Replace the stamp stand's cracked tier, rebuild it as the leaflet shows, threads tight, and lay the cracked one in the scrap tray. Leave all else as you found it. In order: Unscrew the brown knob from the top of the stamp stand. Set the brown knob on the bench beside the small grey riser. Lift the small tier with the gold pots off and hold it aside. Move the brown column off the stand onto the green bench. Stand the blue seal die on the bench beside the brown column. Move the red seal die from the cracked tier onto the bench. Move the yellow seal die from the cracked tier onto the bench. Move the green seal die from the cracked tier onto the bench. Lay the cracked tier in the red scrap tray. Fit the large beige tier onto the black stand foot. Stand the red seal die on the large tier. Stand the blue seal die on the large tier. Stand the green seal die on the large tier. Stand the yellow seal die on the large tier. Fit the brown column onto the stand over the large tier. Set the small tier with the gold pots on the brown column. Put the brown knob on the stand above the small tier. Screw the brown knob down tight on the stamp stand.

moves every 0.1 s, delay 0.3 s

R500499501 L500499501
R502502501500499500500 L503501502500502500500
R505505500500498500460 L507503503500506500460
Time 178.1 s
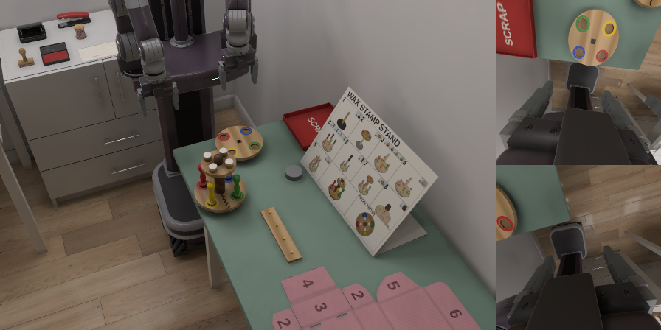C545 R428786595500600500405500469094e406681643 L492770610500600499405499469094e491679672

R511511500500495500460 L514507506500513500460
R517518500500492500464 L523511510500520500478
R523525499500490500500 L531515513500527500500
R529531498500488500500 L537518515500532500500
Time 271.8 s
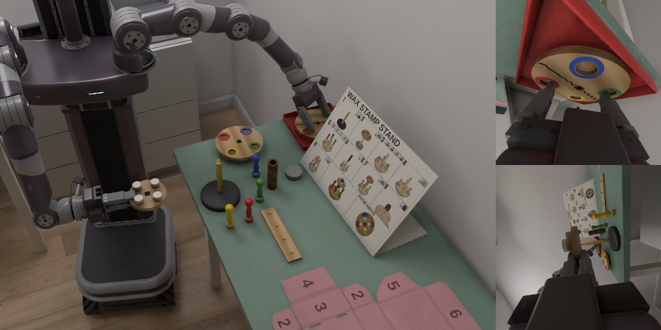C545 R423778496597500525500600502011e353715509 L562812612546581464563499578086e490716617

L499499500500500500510
L499499500
hold
hold
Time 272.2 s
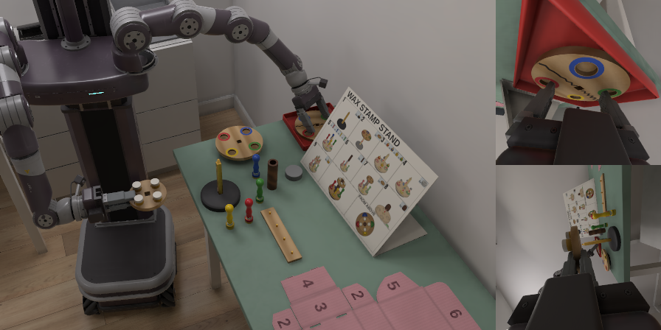C545 R423778496597500525500600502011e353715509 L562814612546581464563499578086e489717617

hold
L498497500
L498494500
L499488501
L497482500
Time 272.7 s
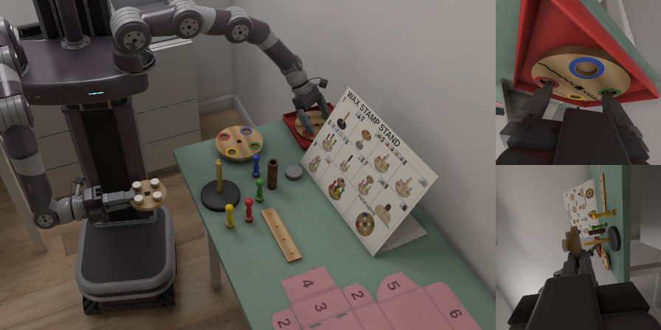C545 R423778496597500525500600502011e353715509 L562814612546581464563499578094e489718617

L490478497500499500500
L482475494500498500500
L469477489500497500500
L457482484500496501500
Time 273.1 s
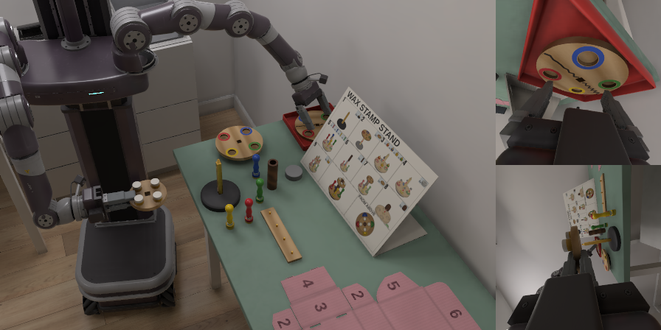C545 R423778496597500525500600502011e353715509 L562810612546581464563499578094e490712617

L448487481500495501500
L443491480500494501500
Re501500499 L441495479500494501500e478478487
L440499478500494501500
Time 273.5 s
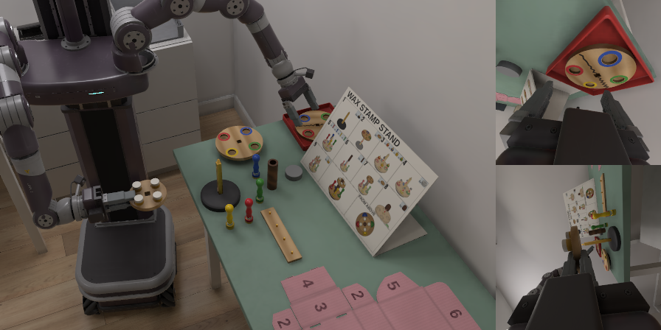C545 R423778496597499525500600502011e353716509 L550801607548581467559498581094e486695615

L441504479499494500500
L442508479499494500500
L444510480499494500500
L449510483499495500500
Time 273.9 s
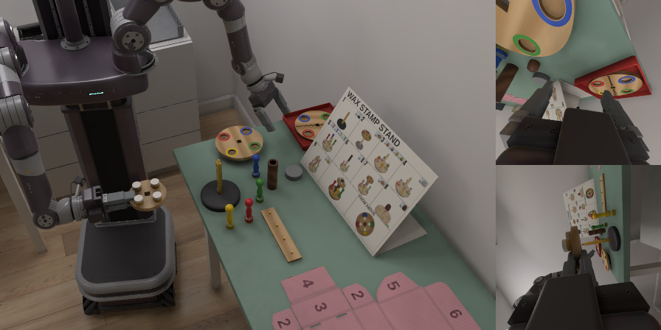C545 R423778496597499525500600502011e354715508 L522798597551582472550499587094e476685609

L461509487500496500500
L474506491500497500500
L486504496
L494502499e495503499
